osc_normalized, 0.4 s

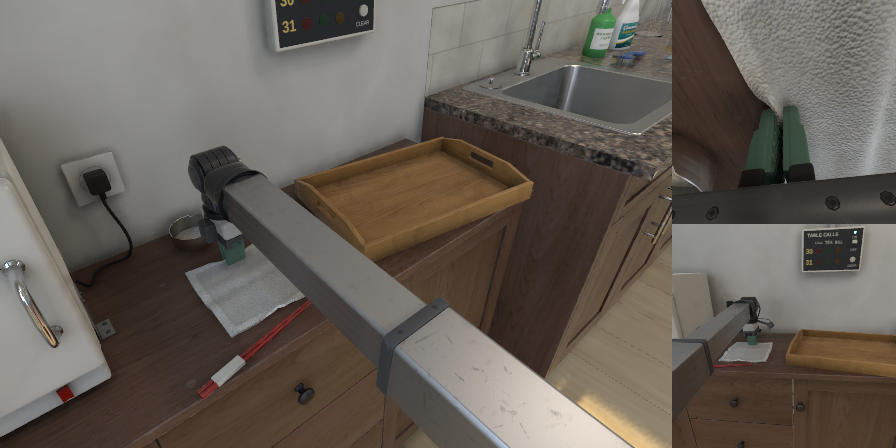R 1119 1 16, 0 0 -100, -100 -1 0, 4. Camera 487 239 530, 65 -50 -57, -63 -78 -3

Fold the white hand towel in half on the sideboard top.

[-0.041, 0.000, 0.071, 0.006, -0.064, 0.000, 1.00]
